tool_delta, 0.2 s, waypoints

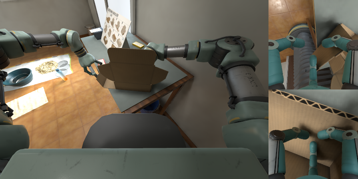R 31 478 422, -23 97 9, 91 24 -35, 21, tips 0 -18 133, 16 10 133, -16 10 133. L -253 440 450, 30 95 -10, 57 -9 82, 42, tips 0 29 133, 25 -14 133, -25 -15 133. Base. Head 0 54. Camera 495, 0 81 59, 100 0 0

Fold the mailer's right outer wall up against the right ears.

R499503507500500501508i501505502m493501505 L474517516500500501501t500500500i500500500m499500500 B500500500 E499500
